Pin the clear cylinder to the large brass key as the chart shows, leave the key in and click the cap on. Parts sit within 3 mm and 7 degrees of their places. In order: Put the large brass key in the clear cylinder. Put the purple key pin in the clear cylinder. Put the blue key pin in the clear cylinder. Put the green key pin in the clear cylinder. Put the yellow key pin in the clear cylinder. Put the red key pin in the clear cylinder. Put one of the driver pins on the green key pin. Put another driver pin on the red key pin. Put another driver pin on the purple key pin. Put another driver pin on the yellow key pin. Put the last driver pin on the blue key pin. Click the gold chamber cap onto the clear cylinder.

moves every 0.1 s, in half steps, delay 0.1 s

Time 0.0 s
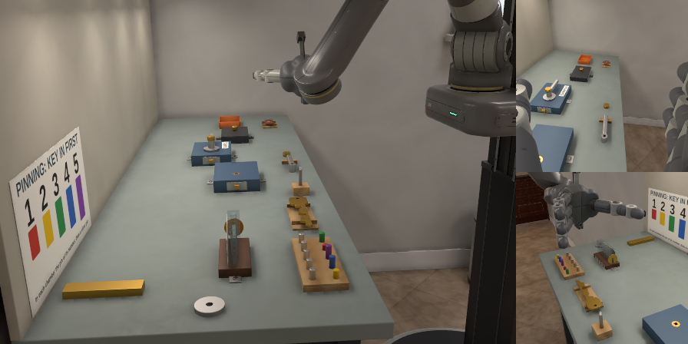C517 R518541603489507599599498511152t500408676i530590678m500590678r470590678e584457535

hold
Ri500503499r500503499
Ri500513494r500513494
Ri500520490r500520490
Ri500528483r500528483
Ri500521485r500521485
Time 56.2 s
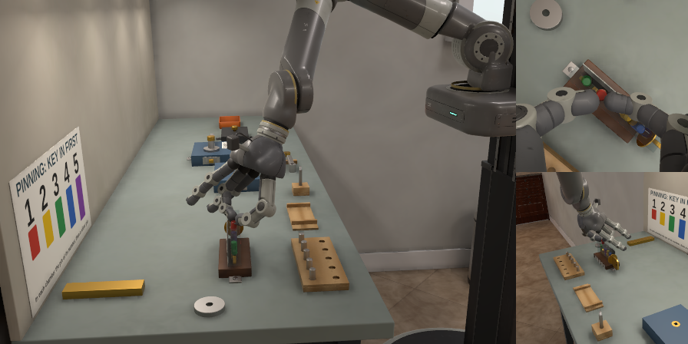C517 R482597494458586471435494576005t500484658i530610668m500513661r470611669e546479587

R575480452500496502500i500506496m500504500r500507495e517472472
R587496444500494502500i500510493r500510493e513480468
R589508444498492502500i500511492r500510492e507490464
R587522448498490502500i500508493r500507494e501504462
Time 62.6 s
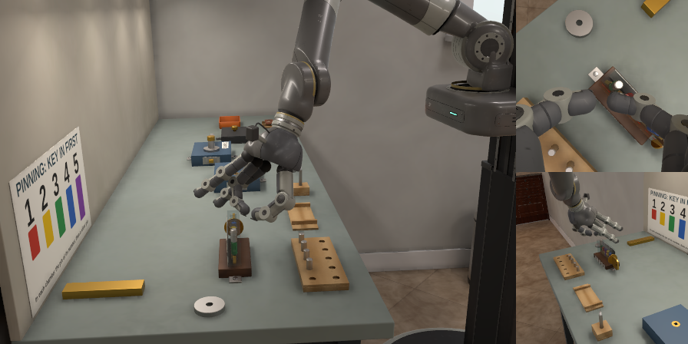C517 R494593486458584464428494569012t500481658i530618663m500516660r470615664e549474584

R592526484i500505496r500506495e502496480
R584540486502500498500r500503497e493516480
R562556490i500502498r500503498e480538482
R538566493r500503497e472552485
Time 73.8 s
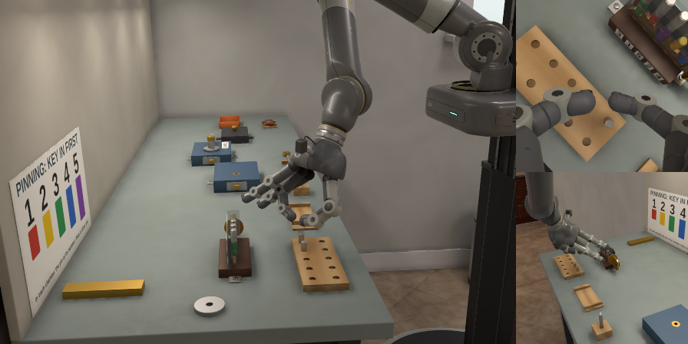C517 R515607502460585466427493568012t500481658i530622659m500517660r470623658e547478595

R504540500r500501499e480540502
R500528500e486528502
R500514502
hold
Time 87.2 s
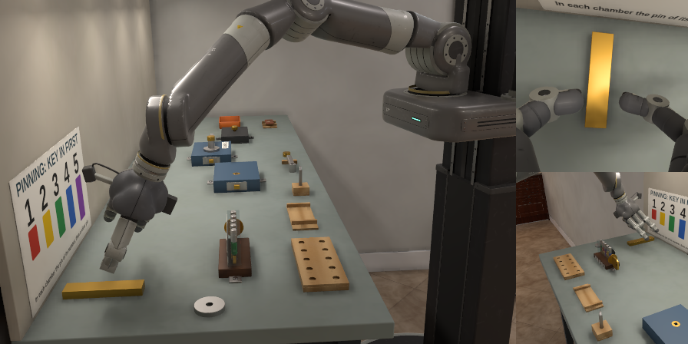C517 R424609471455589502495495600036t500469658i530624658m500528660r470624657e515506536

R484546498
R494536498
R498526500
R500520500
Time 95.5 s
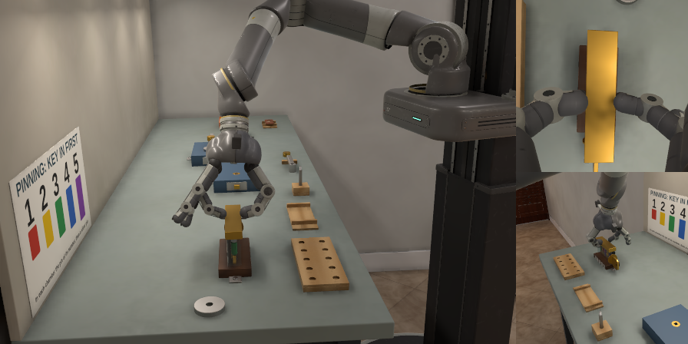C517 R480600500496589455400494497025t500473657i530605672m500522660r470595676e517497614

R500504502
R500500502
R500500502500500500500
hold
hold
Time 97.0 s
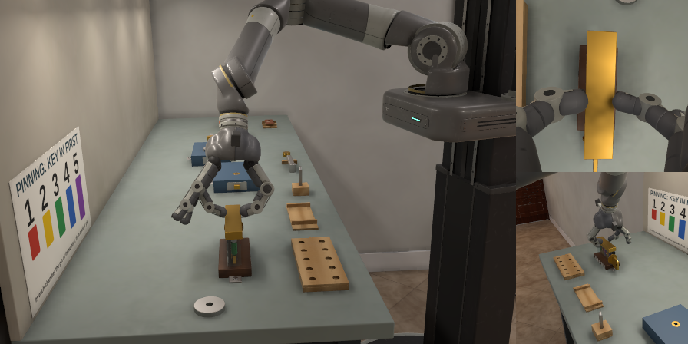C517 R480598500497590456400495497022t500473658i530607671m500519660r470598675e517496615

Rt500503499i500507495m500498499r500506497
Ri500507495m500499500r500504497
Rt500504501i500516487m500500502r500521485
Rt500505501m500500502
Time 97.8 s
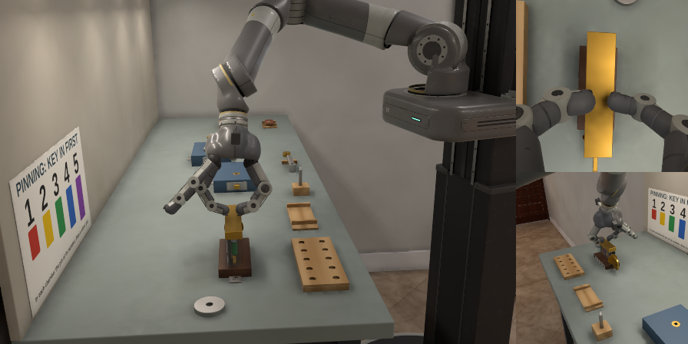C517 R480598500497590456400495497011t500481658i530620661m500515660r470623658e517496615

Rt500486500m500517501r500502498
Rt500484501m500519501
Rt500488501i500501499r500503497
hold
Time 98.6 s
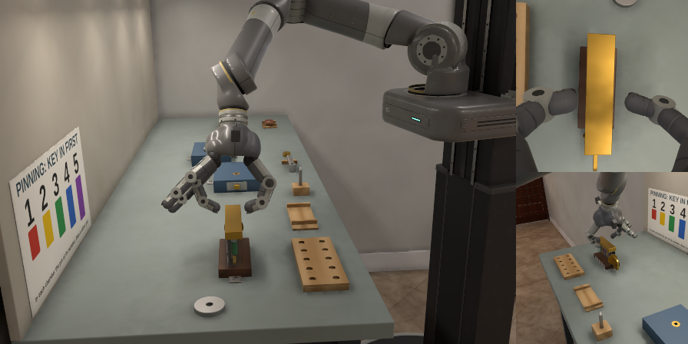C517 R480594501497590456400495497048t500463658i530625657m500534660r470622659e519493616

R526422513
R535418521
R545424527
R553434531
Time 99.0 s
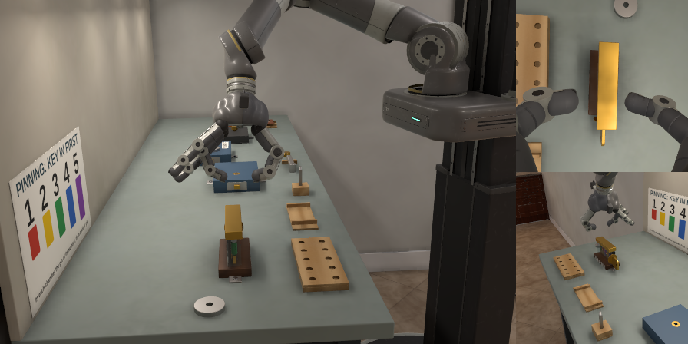C517 R486576504496590456400494497047t500464657i530625657m500534660r470622659e528481622

R555446531
R551456529
R541468525
R532480519
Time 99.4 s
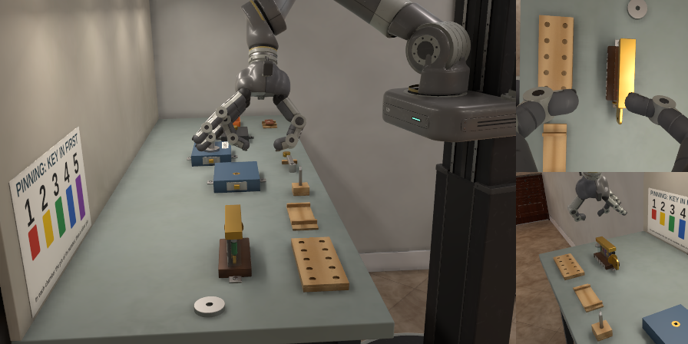C517 R498565511496590456400494497047t500464657i530625657m500534660r470622659e539474629

R520488510
hold
R502500500
hold
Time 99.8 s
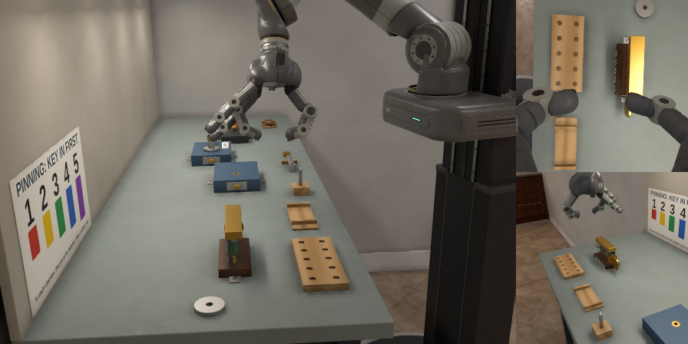C517 R501563513496590456400494497047t500464657i530625657m500534660r470622659e541473631

hold
hold
hold
hold
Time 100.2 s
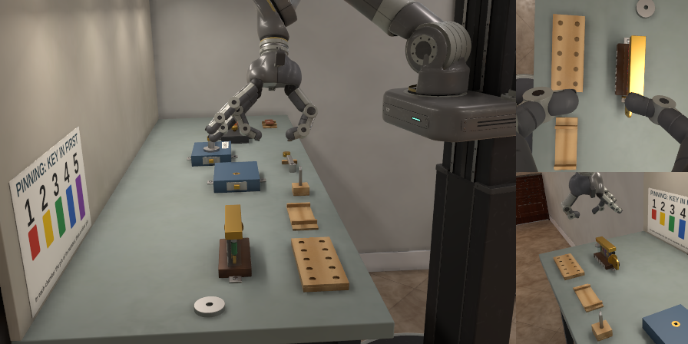C517 R502563513497590456400495497047t500464657i530625657m500534660r470622659e541473631

hold
hold
hold
hold
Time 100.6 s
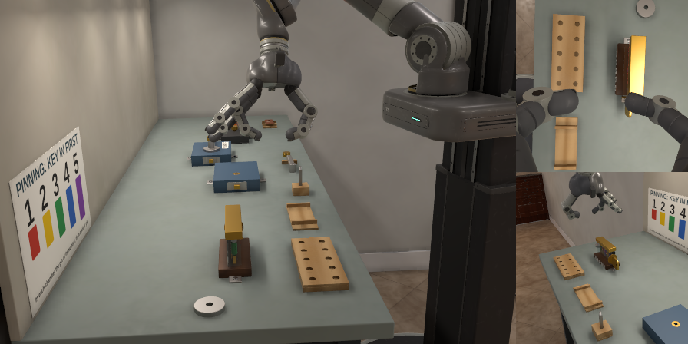C517 R501563513497590456400495497047t500464657i530625657m500534660r470622659e541473631

done
